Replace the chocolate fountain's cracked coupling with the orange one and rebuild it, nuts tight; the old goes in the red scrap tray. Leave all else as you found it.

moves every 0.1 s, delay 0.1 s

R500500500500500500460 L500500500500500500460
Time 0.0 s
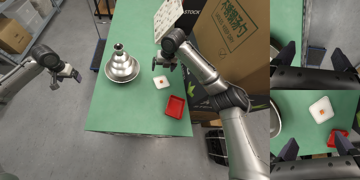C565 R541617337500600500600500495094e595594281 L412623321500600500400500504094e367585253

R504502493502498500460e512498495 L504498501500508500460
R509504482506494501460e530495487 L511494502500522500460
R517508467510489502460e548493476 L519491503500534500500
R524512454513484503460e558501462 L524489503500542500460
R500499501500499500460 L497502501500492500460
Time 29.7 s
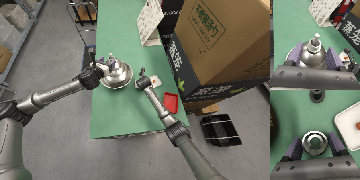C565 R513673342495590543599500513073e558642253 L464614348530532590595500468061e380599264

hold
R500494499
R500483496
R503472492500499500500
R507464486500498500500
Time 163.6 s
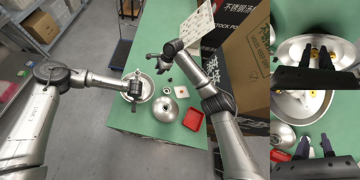C565 R539633345481598497484500599033e591604279 L505657311503598519402500518023e429579296

L506500502500442499500e517514499
L505500503500444499500e516513499
L504500503500450500500
L503500503501458500500
L502500502501475500500
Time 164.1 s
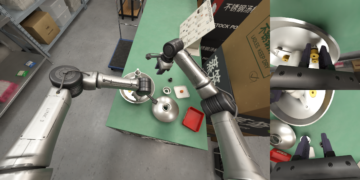C565 R539633345481598497484500599033e591604279 L508657312485598512434499425023e438586295

hold
L501500500500499499500
hold
L501500500500500500510
hold
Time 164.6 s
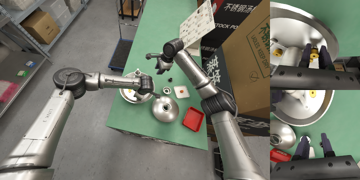C565 R539633345481598497484500599033e592604279 L508657312483598509453500412023e439588295

hold
hold
L499500500500502500500
L499500499500511500500
L498500498500523500500
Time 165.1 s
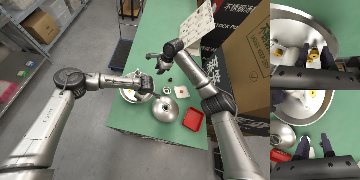C565 R539633345481598497484500599033e591604279 L509657312483598509452500412033e439588295

L497500498500537499500e491490502
L496501497500547499500
L495500498500555500500e486485502
L494500498500558500500e483485501
L494499500500559500500e482486500
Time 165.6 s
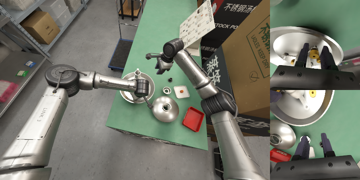C565 R539632345481598497484500599033e592603279 L507657311493598518407500464033e434583296

L494500501500559500500e481488499
L495500502500559500500e484488499
L496500502500556500500e489487500
L496500503500550500500e492488500
L497500503500542500500
